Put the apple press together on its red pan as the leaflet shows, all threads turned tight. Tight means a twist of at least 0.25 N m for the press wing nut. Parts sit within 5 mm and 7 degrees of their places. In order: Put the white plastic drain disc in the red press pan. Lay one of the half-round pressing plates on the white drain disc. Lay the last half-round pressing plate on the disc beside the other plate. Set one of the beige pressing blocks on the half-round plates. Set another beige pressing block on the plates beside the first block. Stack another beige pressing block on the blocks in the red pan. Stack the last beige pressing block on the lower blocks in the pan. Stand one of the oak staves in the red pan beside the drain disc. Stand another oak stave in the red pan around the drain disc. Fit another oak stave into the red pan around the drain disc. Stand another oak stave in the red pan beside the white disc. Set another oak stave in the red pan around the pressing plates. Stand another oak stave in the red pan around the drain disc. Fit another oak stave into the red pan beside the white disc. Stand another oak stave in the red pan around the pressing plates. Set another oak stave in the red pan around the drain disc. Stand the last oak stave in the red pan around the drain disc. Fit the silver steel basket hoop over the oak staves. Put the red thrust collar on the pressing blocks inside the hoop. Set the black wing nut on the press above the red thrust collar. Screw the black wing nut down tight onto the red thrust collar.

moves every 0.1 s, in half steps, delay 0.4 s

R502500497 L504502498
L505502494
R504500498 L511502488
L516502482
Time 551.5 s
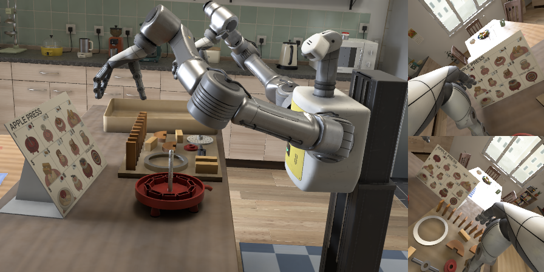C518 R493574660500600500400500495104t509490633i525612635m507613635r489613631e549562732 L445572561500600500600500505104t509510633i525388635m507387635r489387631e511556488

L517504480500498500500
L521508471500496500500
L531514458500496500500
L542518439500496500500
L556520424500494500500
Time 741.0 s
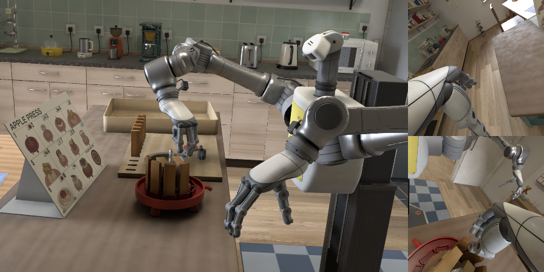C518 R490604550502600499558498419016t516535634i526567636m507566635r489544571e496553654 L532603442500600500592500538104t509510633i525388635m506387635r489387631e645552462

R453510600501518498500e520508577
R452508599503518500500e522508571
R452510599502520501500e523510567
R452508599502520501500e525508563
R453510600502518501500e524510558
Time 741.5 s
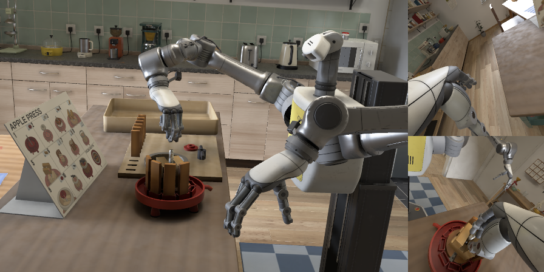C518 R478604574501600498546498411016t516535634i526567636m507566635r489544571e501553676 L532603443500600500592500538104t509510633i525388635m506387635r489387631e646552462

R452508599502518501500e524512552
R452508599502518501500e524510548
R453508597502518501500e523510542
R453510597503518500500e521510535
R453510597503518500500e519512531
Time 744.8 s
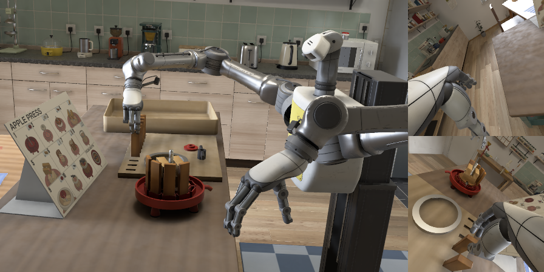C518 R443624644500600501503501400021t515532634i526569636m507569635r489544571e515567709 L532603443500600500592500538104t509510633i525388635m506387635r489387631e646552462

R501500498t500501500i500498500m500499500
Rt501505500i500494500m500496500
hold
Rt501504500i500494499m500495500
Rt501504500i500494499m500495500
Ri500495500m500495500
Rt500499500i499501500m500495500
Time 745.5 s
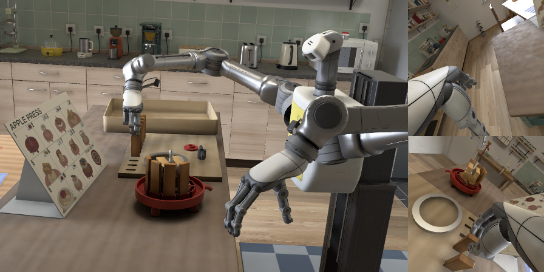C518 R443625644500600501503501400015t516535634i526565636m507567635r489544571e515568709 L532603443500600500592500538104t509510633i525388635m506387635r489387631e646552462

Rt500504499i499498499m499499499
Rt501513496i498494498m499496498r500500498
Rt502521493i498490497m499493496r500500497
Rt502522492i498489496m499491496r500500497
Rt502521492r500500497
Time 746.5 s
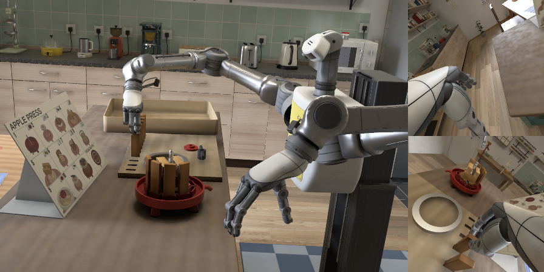C518 R443625644500600501503501400006t517539634i526560635m506561635r489544567e515568709 L532603443500600500592500538104t509510633i525388635m506387635r489387631e646552462

R517440477500492500500t501521492r500501497
R529446457500484500500t501521492
R540454435500476500500t501520492r500501499
R548460421500470500500t501520492
R558466411500466500500t501520492e477480461
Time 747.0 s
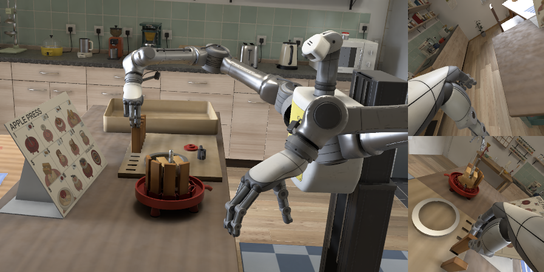C518 R443614643500600500505500400006t517539634i526561635m507561635r489545562e516562708 L532603443500600500592500538104t509510633i525388635m506387635r489387631e646552462

R562464406498464499500t501520492e475478454
R561464404498464499500t501520492e470480446
R561466404498464499500t501520492e468484442
R561468404498464499500t501520493e468484436
R561466404498464499500t501520493e467482431
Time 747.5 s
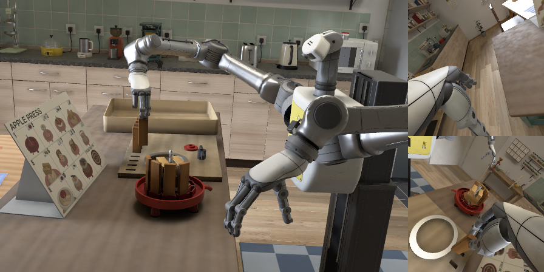C518 R455603625499600500529500404006t517539634i526560635m507561635r489546561e512557700 L532603443500600500592500538104t509510633i525388635m506387635r489387631e645552462

R561466404498464499500t501520493e469482425
R563466405500464500500t501521492e471482419
R563468405501464498500t501521492e471486411
R561466404500464497500t501521492i497489496e475484407
R561466404498462499500t501521492e479482400
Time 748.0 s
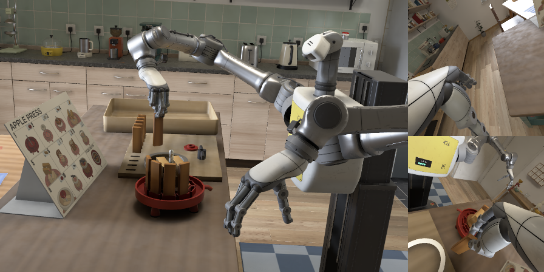C518 R470594601500600499558499419006t517539634i526560635m507561635r489546561e505552685 L532603443500600500592500538104t509510633i525388635m506387635r489387631e645552462

R563468405498464499500t501520492e485484396
R561470408498464499500t501520493i498488496e490486396
R557478413498466499500t500520493e495490396
R550500422500470500500t500520492e496500408
R543524435500474500500t500521492e494512424
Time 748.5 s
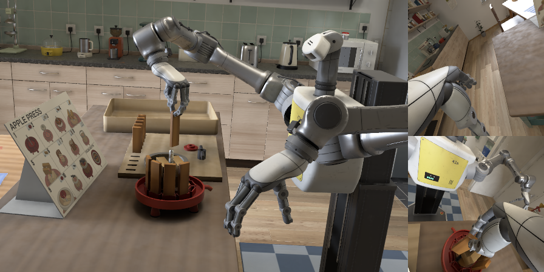C518 R486585576501600499582499442006t517539634i525561635m507561635r489546561e500548662 L532603443500600500592500538104t509510633i525388635m507387635r489387631e645552462

R532542454500480500500t500521492e492522444
R520552473498486499500t500520492e491526466
R511548488498492499500t500520492
R507538498t500520492
R504532501t500520492
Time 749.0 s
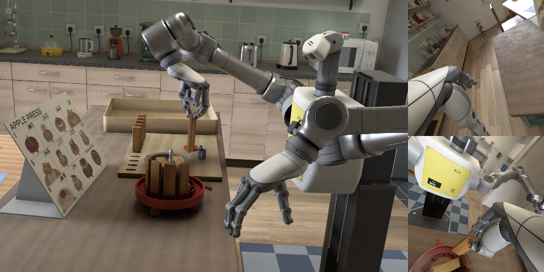C518 R498584556502600500594498466005t517539634i525560636m507561635r489546561e498549641 L532603442500600500592500538104t509510633i525388635m506387635r489387631e645552462

R504530501t500520493
R502528501t500520493
R502528501500498500500t500520493
R502518501t500520492
Rt500521492
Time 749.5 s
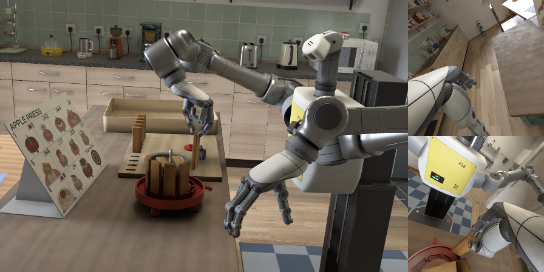C518 R500595553502600499596498471005t517539634i525560636m507561635r489546561e496554639 L532603442500600500592500538104t509510633i525388635m506387635r489387631e646552462

Rt499520492
Rt499520493i498488495
Rt499520493
Rt499520492
R502502501t499521493
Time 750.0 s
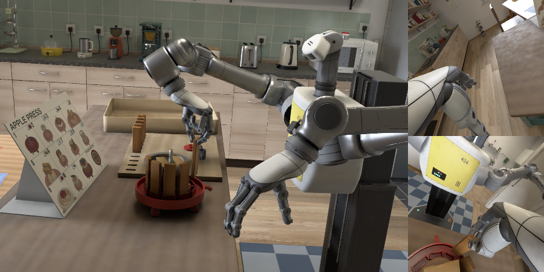C518 R500599553503600500596497472005t517539634i525560636m507561635r489546561e495556639 L532603442500600500592500538104t509510633i525388635m506387635r489387631e646552462

R502502504t499521493
Rt499521493
Rt499521492
Rt499521492
Rt499521492
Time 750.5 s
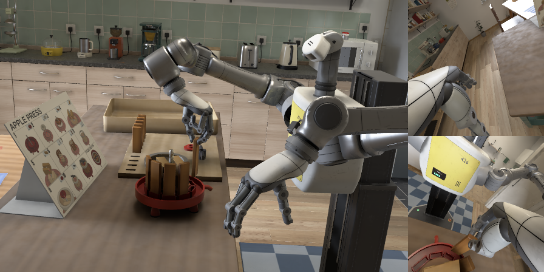C518 R500599553502600500596498472006t516538634i526560635m507561635r489546561e495556640 L532603442500600500592500538104t509510633i525388635m506387635r489387631e645552462

R502506501t499521492
R498514503499502502500t499521492e500498500
R495524504t499521492
R492532504500502503500t499521492
R495536504t499521492
R499532502t499521492
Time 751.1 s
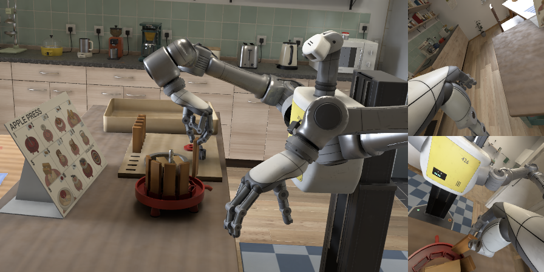C518 R500601554502600499596498472005t517538634i526560635m507561635r489546561e495557640 L532603442500600500592500538104t509510633i525388635m506387635r489387631e645552462

R500524500t499521492
R502518501t499521492
R503516502t499521492
R502514501t499520492
R502516501t499520492e500500497
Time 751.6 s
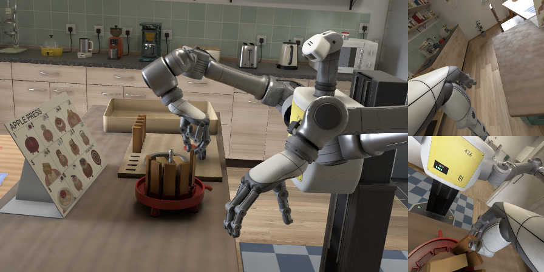C518 R498608554501600500596499471005t517538634i526560635m507561635r489546561e494560641 L532603442500600500592500538104t509510633i525388635m506387635r489387631e645552462

R502520501t499520492
R502524501t499521492
R502524501t499521492
R503516500t499521492
Rt499521492
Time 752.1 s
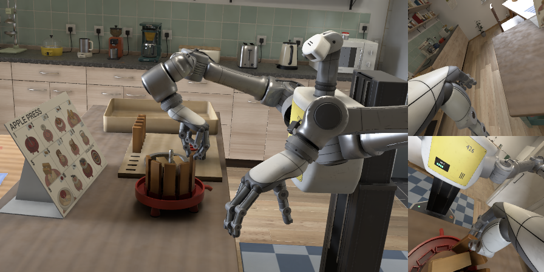C518 R498612554501600500596499471006t517538634i526560635m507560635r489546561e493562641 L532603442500600500592500538104t509510633i525388635m506387635r489387631e646552462

Rt499521492
R503502502t498521492
Rt498521492
R502502501t499511497i498494498m500496498
Rt500501500i500500501m500499500
Rt500499500i500501500m500501500
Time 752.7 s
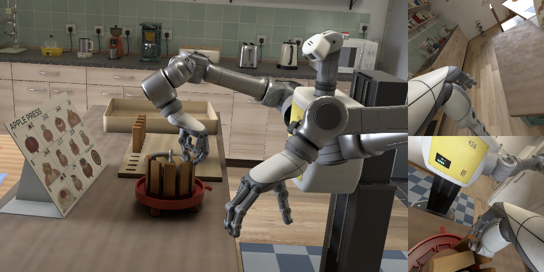C518 R498615554501600500596499471006t517538634i526560635m507560635r489546561e493564641 L532603442500600500592500538104t509510633i525388635m506387635r489387631e646552462

hold
Rt500500499i500501499m500501499
Rt500500499m500501500
Rt499497500i500504500m500504500
Rt499496500
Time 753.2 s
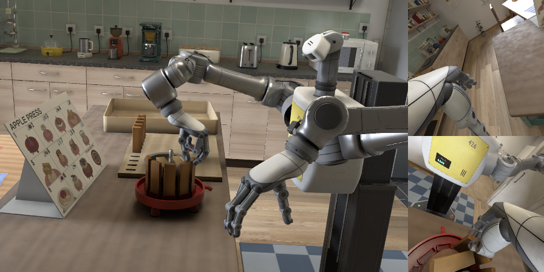C518 R498615554501600500596499471008t516536635i526561636m507561635r489546561e493564641 L532603442500600500592500538104t509510633i525388635m506387635r489387631e645552462

Rt500498500i500504500m500503500r500499502
Rt500501500r500499505
R502494501m500501500r500499506
R502482501r500499506
R502466504500502500500r500499505
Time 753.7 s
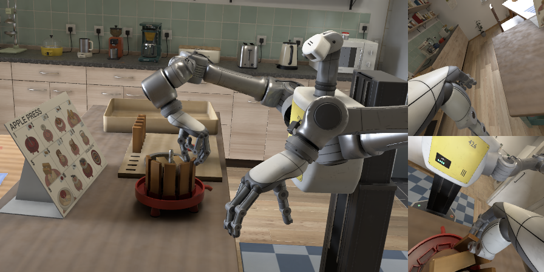C518 R498616554501600500596499471016t516533634i526565635m507566635r489546561e493564641 L532603442500600500592500538104t509510633i525388635m506387635r489387631e645552462

R498452509500504500500r500499504e508470503
R488448526500510500500e509466522
R476456549500516500500e509470549
R464474573500524500500
R453492590500532500500
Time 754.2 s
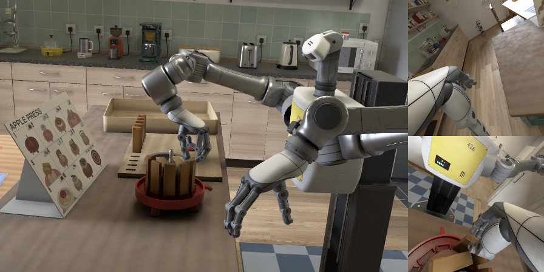C518 R498611554501600499595499470016t516534634i526567635m507567635r489544570e494561642 L532603442500600500592500538104t509510633i525388635m506387635r489387631e646552462

R449506599500536500500e513502604
R448510601500536500500e518502600
R448508601502536501500e524500595
R448508601502536501500e528502590
R448508601502536501500e529504581
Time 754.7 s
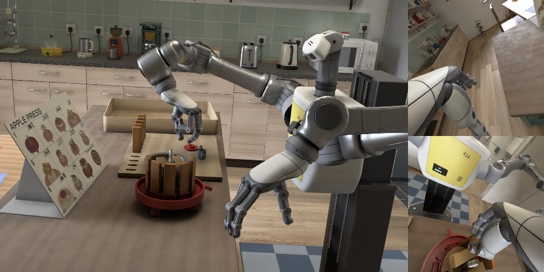C518 R489603571501600499587499452016t516534634i526567635m507567635r489544571e496557663 L532603442500600500592500538104t509510633i525388635m506387635r489387631e645552462

R447510598501536498500e531504575
R447510598501536498500e532506568
R446508600502536501500e534502562
R446508600502536501500e533506557
R447508598502536501500e532506551
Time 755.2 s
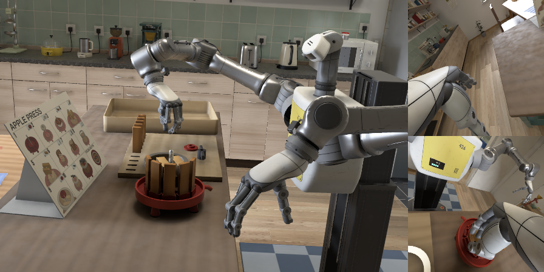C518 R475605597500600499567499426016t516534634i526567635m507567635r489544571e504558687 L532603443500600500592500538104t509510633i525388635m506387635r489387631e646552462

R449510599502536501500e529506544
R447510598502536501500e529506539
R447508598502536501500e523506532
R449506596502536501500e520506527
R452510589502532501500e513508520
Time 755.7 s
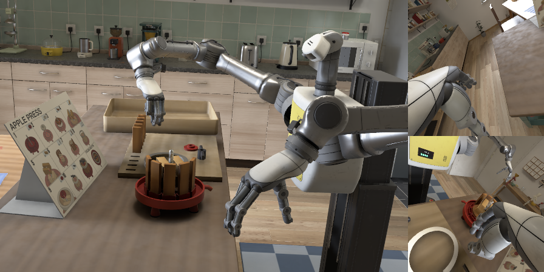C518 R460607623501600499540499408016t516534634i526567635m507567635r489544571e513560703 L532603443500600500592500538104t509510633i525388635m506387635r489387631e646552462

R457514578502526501500e509506512
R468520561502518501500
R481528539502510501500
R491530518502504501500
R498524506
